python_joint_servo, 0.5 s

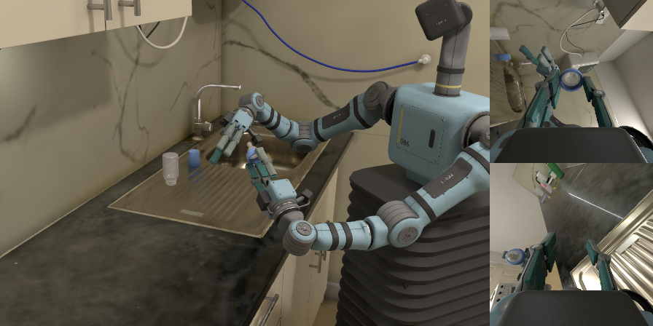R joints 31 46 100 83 -68 24, 529 -273 178, 69 61 -39, 19 -68 -71, 54. L joints 45 -12 50 107 -80 1, 500 -95 213, 0 -89 45, 0 45 89, 41. Torso joints 290. Camera 1035 952 657, -40 -84 -36, -91 42 2
right.servo_j([0.538, 0.802, 1.749, 1.446, -1.183, 0.413])
right.gripper.move(0.054)
left.servo_j([0.784, -0.218, 0.868, 1.876, -1.402, 0.017])
left.gripper.move(0.041)
torso.move(0.290)

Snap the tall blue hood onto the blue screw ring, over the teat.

right.servo_j([0.482, 0.879, 1.702, 1.154, -1.252, 0.550])
left.gripper.move(0.027)
